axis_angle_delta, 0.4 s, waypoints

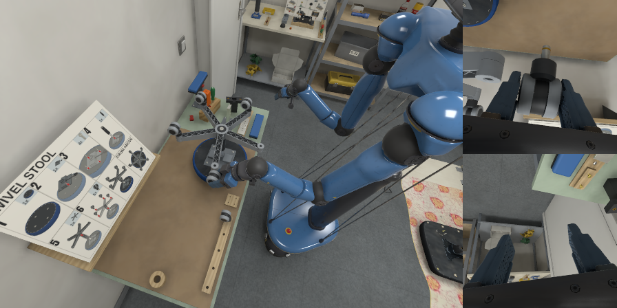R 366 -430 263, 23 -52 -82, 91 41 0, 72. L 612 267 332, 68 -1 -74, 9 99 7, 50. Base. Camera 508 678 1129, 7 -57 -82, -97 -22 7

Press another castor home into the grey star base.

right position: 0.0 0.0 0.0
left position: 2.7 -6.5 5.4; rotation: -0.76 -0.22 0.61 4.1; gripper: 4.0
base: 0.0 0.0 0.0
